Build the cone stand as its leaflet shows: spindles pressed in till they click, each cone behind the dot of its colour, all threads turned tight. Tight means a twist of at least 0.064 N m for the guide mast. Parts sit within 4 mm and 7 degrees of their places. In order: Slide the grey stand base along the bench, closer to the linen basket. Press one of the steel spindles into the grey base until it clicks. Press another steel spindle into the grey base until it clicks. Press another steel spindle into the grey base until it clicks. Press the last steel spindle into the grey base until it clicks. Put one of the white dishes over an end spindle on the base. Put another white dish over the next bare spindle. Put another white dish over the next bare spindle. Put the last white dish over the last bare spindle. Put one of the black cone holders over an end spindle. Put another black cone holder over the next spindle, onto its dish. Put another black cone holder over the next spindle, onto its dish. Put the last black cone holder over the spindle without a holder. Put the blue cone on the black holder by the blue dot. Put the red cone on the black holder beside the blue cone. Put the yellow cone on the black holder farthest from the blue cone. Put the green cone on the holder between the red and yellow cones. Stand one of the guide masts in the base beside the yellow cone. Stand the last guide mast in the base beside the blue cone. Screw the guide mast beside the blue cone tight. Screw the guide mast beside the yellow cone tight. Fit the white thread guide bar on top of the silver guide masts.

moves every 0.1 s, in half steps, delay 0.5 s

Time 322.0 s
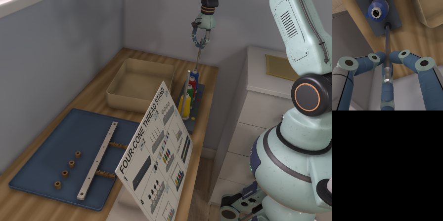C538 R552626546501600500474501597007t500489646i510505646m490505647e585532472

R500500500500610500500
R500498500500610500500
R500500500500606500500
R500500500500608500500
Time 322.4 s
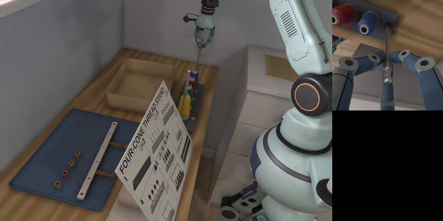C538 R552626546500600499553500585007t500489646i510505646m490505647e585532472

R502500500500608500500i487495493m511491493
R500500500500608500500
R500500500500600500500
R500500500500562500500
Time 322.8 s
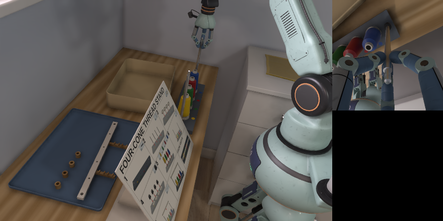C538 R552626546500600499598500518007t500489646i510505646m490505647e585532472

R500498500500522500500
Rt500507497i491496495m511494494
Rt500506497i492497496m509495495
hold
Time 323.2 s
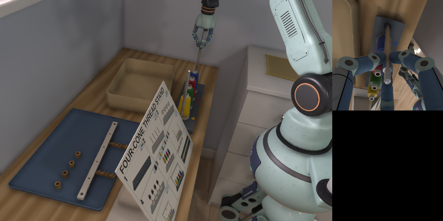C538 R552626546500600499581500441006t500489646i510506646m489505647e585532472

Rm509495495
Ri493496496
R500498498
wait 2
R500498500500502500500t500505498i494497497m507497497
R500498500500496500500t500502499i498499499m502499499
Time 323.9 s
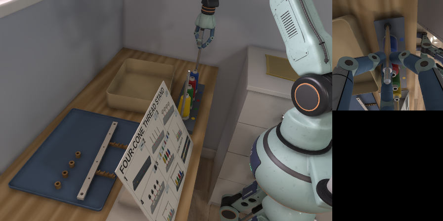C538 R552626546500600499561499421007t500488646i509506646m489505647e585532472

R500498498500456500500t500499500i501501500m499500500
R500498498500414500500t500497500i503502500m497501500
R500500500500396500500t500496500i503501500m497502500
R500500500500392500500
R500500500500392500500i502501500m497502500
R500500500500390500500m499502500
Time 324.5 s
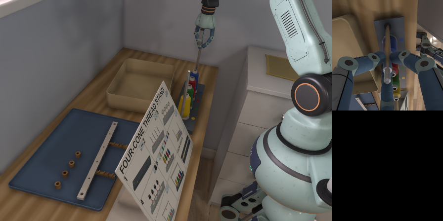C538 R552626546500600499566499425008t500488646i510507646m488505647e585532472

R500500500500392500500
R500500500500392500500i501500500
R500500500500392500500
R500500500500392500500
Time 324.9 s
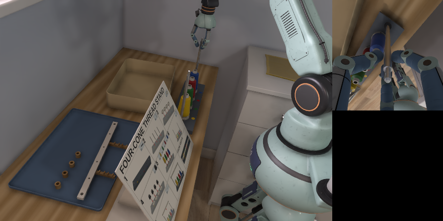C538 R552626546500600499600500493015t500484646i513508647m486506647e585532472

R500500500500392500500
R502500500500390500500
R502500500500392500500
R500500500500392500500
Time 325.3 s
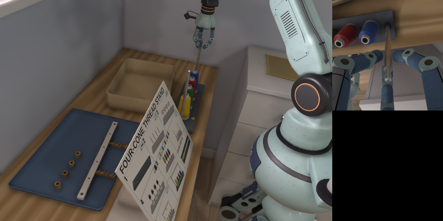C538 R552626546501600499573500569017t500484646i514509646m485508647e585532472

R500500500500392500500
R500500500500392500500
R500500500500392500500
R500500500500392500500
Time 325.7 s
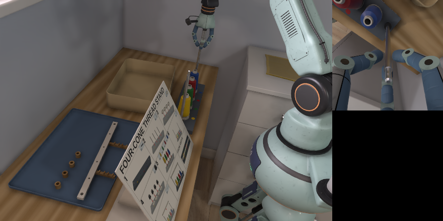C538 R552626546501600500499500600017t500484646i514508646m485508647e585531472

R500500500500392498500
R500500500500392498500
R498502500500392500500
R500500500500392500500
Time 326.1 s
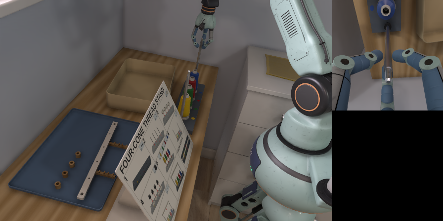C538 R552626546500600500426500567017t500484646i514508646m485508647e585531472

R500500500500390500500
R500500500500392500500
R500500500500392500500
R500500500500394500500t500505500i496498500m506497499
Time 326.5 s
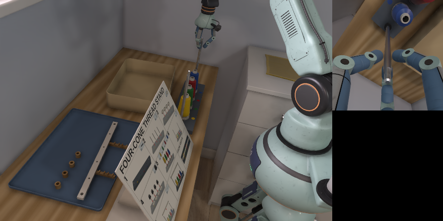C538 R552626546501600500400501492017t500484646i514508646m485508647e585531472

R500500500500392500500
R500500500500398500500t500505500i496497500
R500500500500438500500t500500499i496497500m501500500
R500500500500488500500t500499500i496497500
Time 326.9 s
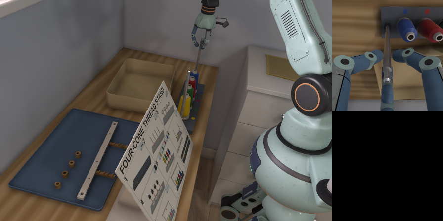C538 R552626546500600500438500421017t500484646i514508646m485508647e585531472

R500500500500544500500t500504498i496498497m505498497
R500500500500588500500t500509497i493496495m509495495
R500500500500606500500t500509496i491495494m511494494
R500500500500608500500t500509496i489495494m511493494
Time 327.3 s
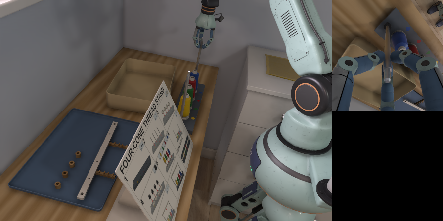C538 R552626546500600499509499400009t500487647i511507647m489506647e585532472

R500500500500608500500i488495493m511491493
R500500500500608500500t500509496i487495493m511491493
R500500500500608500500
R500500500500608500500
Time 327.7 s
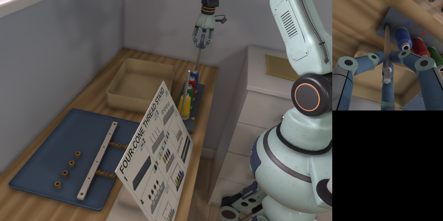C538 R552626546500600499468499405007t500488646i510505646m490507646e585532472

R500500500500610500500t500509495m511490493
R500500500500608500500
R500500500500608500500
R500500500500608500500
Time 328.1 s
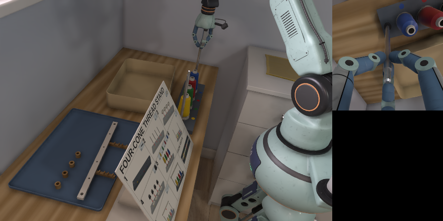C538 R552626546500600500409500458007t500489646i510505646m491507646e585532472

R500500500500608500500
R500500500500608500500i487496493
R502500500500608500500
R502500500500608500500
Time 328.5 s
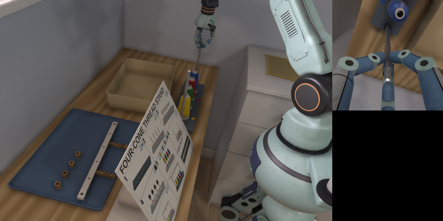C538 R552626546501600500408501538006t500489646i510505646m491507646e585532472

R500500500500608500500
R500500500500608500500
R500500498500610502500
R500500500500610502500
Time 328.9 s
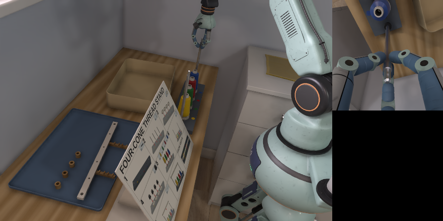C538 R552626546501600500466501594006t500489646i510505646m491507646e585532472

R502500500500608500500i487497494
R500500500500606500500
R500500498500608500500
R500500498500610500500
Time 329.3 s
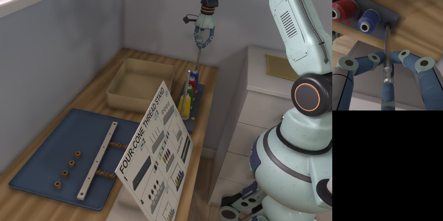C538 R552626546501600499545500589006t500489646i510505646m491507646e585532472

R500500500500608500500
R500500500500608500500
R500500500500608500500
R500500500500600500500
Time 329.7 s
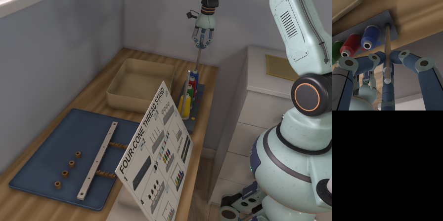C538 R552626546500600499596500528006t500489646i510506646m491507646e585532472

R500500500500564498500t501510495m510489492
hold
Rt501508496i489498495m509490494
Rt501507497i491499496m507492495
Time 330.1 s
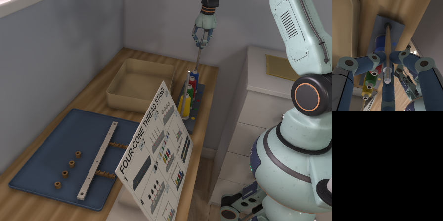C538 R552626546500600499586500448006t500489646i510506646m491507646e585532472

Rt501505498i493499497m505494497
R500500498500502500500t500502499i498499499m502498499
R500500500500496500500t500499500i501500500m499500500
R500500500500458500500t500497500i503501500m497502500
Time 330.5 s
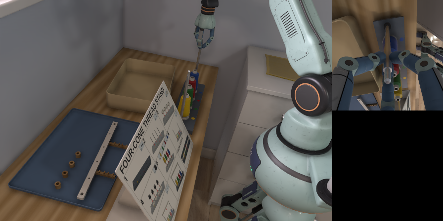C538 R552626546501600499560499420006t500489646i510506646m490506646e585532473

R500500500500420500500t500497500i503501500
R500500500500402500500
R500500500500400500500i502501500m498501500
R500500500500400500500t500499500i502501500
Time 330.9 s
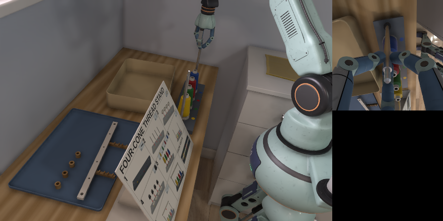C538 R552626546501600499560499420008t500488647i510507646m490507647e585532472

R500500500500398500500
R500500500498398500500t500499500m499500500
R500500500498400500500m499500500
R500500500500400500500
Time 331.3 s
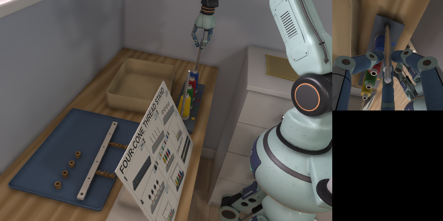C538 R552626546501600499594499467014t500484647i513508647m487508646e585532472

R500500500500400500500
R500500500500398500500
R500500500500400500500
R500500500500400500500
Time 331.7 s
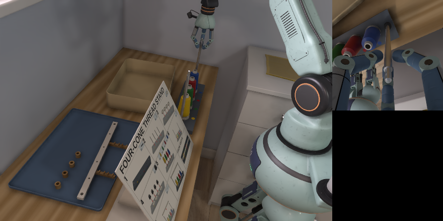C538 R552626546501600499591500542017t500484647i514509646m486508646e585532472

R500500500498400500500
R500500500498400500500
R500500500500400500500
R500500500500398500500
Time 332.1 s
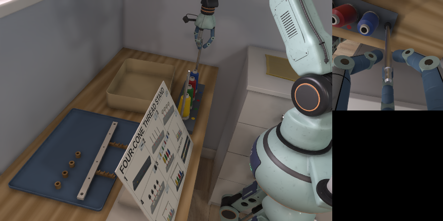C538 R552626546501600500536500593017t500483647i514509647m486509646e585532472

R500500500500400500500
R500500500500400500500
R500500500500400500500
R500500500500398500500
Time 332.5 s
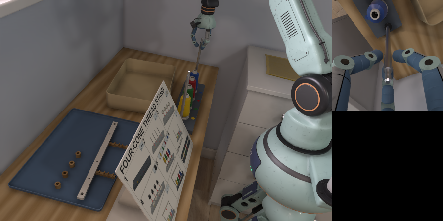C538 R552626546501600499461501592017t500483647i514509647m485509646e585532472

R500500500500400500500t500505500i496497500m504498500
R500500500500398500500
R500500500500406500500t500505500i496497500m504497500
R500500500500442500500t500503500i495497500m504497500
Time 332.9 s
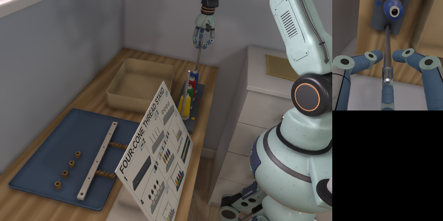C538 R552626546500600500408501540017t500483647i514509647m485509646e585532472

R500500500500488500500t500500499m501500500
R500500500500542500500t500503498i497498498m504499498
R500502500500586500500t500507496i493496495m508496495
R500502500500602500500t500510496i489494493m512493493
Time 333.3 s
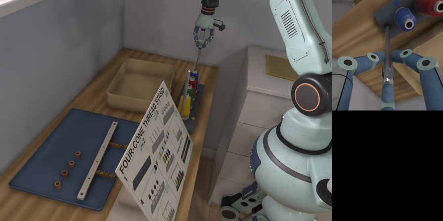C538 R552626546500600500406500465011t500487647i512507647m488507647e585532472

R500500500500606500500t500510495i487494492m512491492
R500500500500606500500i487495493
R500500500500604500500t500509496
R500500500500604500500m511490493
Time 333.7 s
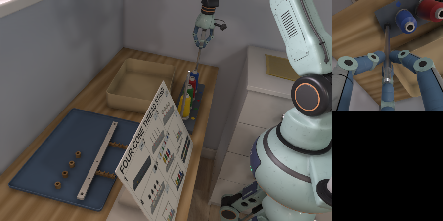C538 R552626546500600500404500471008t500487646i510505647m489507647e585532472

R500500500500604500500
R500500500500606500500
R500500502500606500500
R502500502500606500500
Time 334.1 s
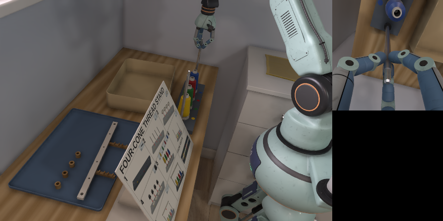C538 R552626546500600500413500549006t500489646i510505646m490507646e585532472

R502500500500598500500
R502500500500562500500
Ri487496493m511489493
hold
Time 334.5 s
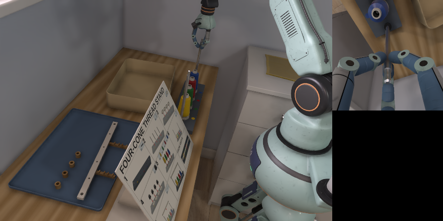C538 R552626546501600500474501596006t500489646i510505646m490507646e585532472

hold
R502500500500518500500t500514492i480492487m517486487
R502500500500536500500t500520488i474489481m523483481
R502500500500542500500m524482480
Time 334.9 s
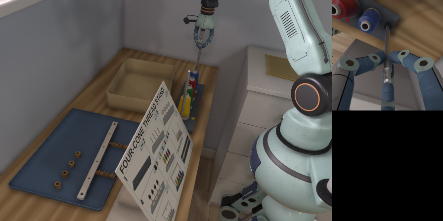C538 R552626546501600499530500595006t500489646i510505646m490507646e585532472

R502498500500544500500i474489481
R502498500500544500500
R502498498500542500500
R502498498500542500500
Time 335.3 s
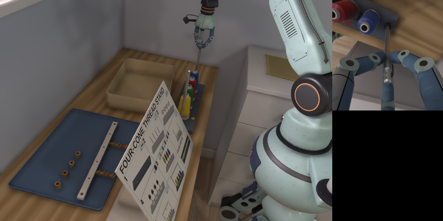C538 R552626546501600499539500592006t500489646i510505646m490506646e585532472

R502498500500544500500
R502498500500544500500i472492481m522481481
R500498500500544500500t500517490i474494484m518482484
R500498500500544500500t500514493i478498488m513483489
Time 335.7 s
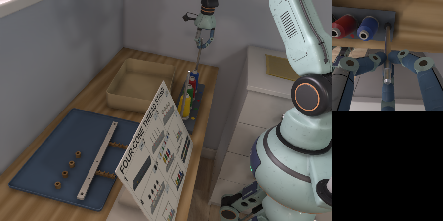C538 R552626546501600499567500574005t500490646i510504646m491507646e585532473

R500498500502542500500t500515492i476497487m514482487
R500498500502532500500t500517490i474496484m516480485
R500500500500498500500t500519489i471494482m518479483
Ri471495482
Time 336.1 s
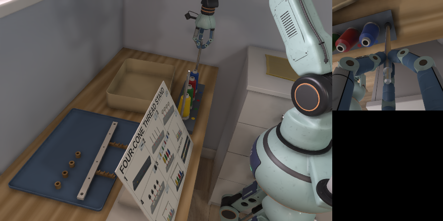C538 R552626546500600499587500549005t500490646i511503646m492507646e585532473

hold
Rt501519489m518478483
hold
Rt501520488i470494480m519477481
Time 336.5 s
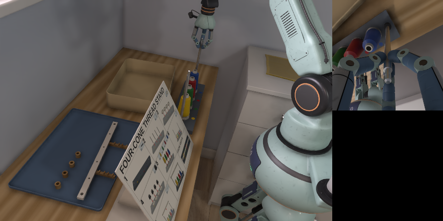C538 R552626546500600500597500526005t500489646i511503646m492507646e585532472

R500500500500508500500
R500500500500518500500
R500500500500518500500
Rt501520488i470496480m518476481
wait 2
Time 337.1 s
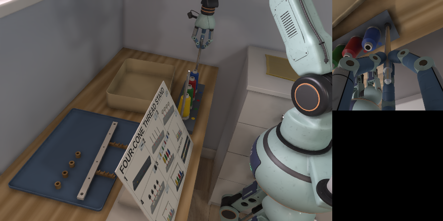C538 R552626546500600499595500530005t500490646i510503646m492507646e585532472

Rt501513493i479495488m515485488
Rt500503499i495499498m503496498
Rt500498500i501501500m499501500
Rt500496500i503502500m497501500
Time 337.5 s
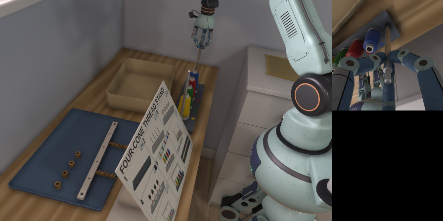C538 R552626546500600499598500521006t500489646i511503646m492508646e585532473

Rt500494500i505504500m494502500
Rt500492500i506506500m492502500
Rt500494500i504505500
Rt500497500m496501500
R500492500m498500500
R500474500
R502454500500498500500t500499500i501501500
R502434498500492500500
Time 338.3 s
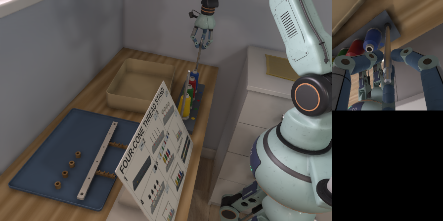C538 R552626546500600499598500521017t500483647i515506646m487510646e585532473

R498426492500480500500
R493434475500456500500m499500500
R488448458500432500500
R486464448500420498500
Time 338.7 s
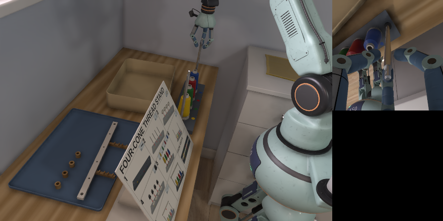C538 R552624546500600499598500521024t500480647i517509646m483510646e585531472

R486476446498414498500
R486486446498410500500
R488492447498410500500
R488494447500410500500
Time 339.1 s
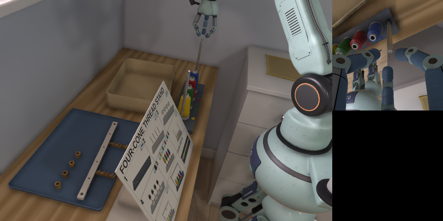C538 R552609543500600500592500538025t500479647i518510646m482510646e587526467

R486496450500408500500
R487498452498408500500
R489498453498408498500
R489500455500406498500
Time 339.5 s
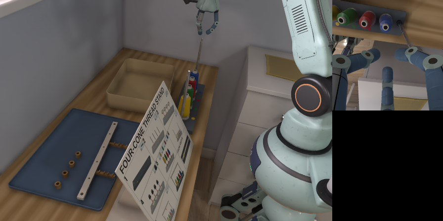C538 R549603532500600500551500586026t500479647i518510646m482510646e588519458

R489500453500404500500
R487500456498406500500
R489500455498406500500
R487498456500406500500
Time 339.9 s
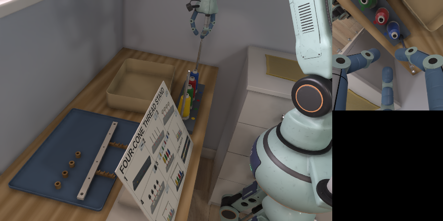C538 R546603520500600500483500599026t500479647i518510646m482510646e589514450

R487498456500406500500
R489500455498404500500
R490500457498406500500
R487500456500406500500
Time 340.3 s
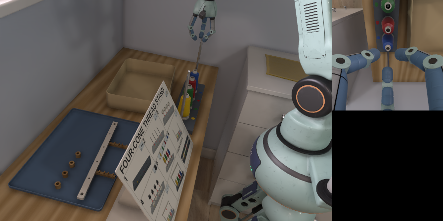C538 R544603510501600500422501563026t500479647i518510646m482510646e590511443

R489500453500406500500
R489500453500408500500
R489500453500406500500
R487498454500406498500
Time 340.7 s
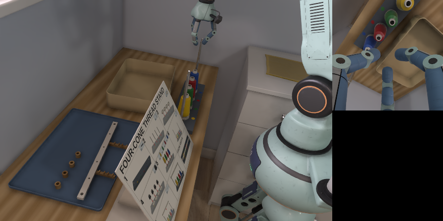C538 R541602500500600500400500496026t500479647i518510646m482510646e591508437

R486500450500408498500
R486500448498408500500
R488500447498410500500
R488500449500416500500
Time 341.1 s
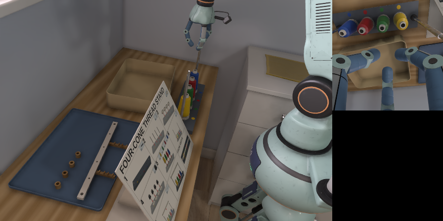C538 R539602490500600500427500431026t500479647i518510646m482510646e593506432

R488504449500424500500
R489510453498434500500
R491516461498446500500
R493520475500460500500
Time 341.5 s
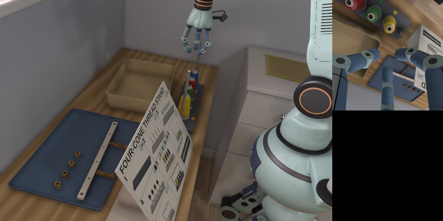C538 R536602479501600500489500401026t500479647i518510646m482510646e595505427

R495522485500474500500
R499512494498488500500
hold
R500500500
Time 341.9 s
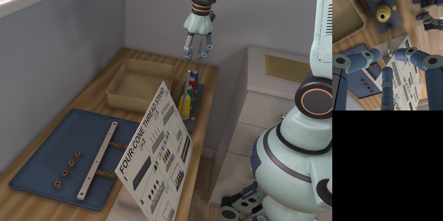C538 R534603468501600500547500412026t500479647i518510646m482510646e597503423

hold
hold
hold
hold
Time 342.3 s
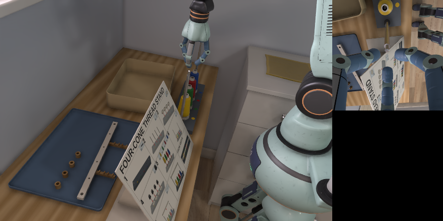C538 R532607464501600500564499423026t500479647i518510646m482510646e596504423

R500500502
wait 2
R498526498
R498552498
R498564498
R498562500
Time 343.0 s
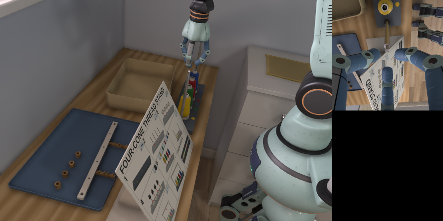C538 R532607465501600499564499423026t500479647i518510646m482510646e596504423

R500552500
R502536500
R502518500
R500506500
